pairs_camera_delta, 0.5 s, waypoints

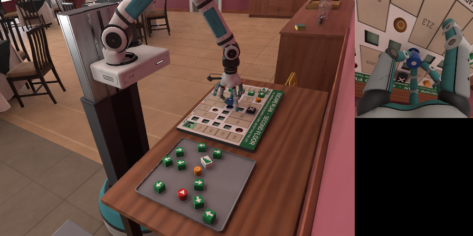R 261 -93 1233, 10 81 58, 88 -35 33, 31, tips 0 -23 147, 88 -29 145, 13 20 146, -14 19 147, -89 -29 145. Base. Camera 689, -9 -83 -55

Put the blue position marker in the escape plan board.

position x=+2 y=+8 z=+6 rotation rx=-2.0 ry=-0.2 rz=+0.7 grip=-15 thumb thumb_x=+0 thumb_y=+10 thumb_z=-5 index index_x=+1 index_y=+0 index_z=+0 middle middle_x=-5 middle_y=-7 middle_z=-3 ring ring_x=+6 ring_y=-10 ring_z=-5 little little_x=+0 little_y=+0 little_z=+0 | base forward=+0 left=+0 turn_left=+0.0
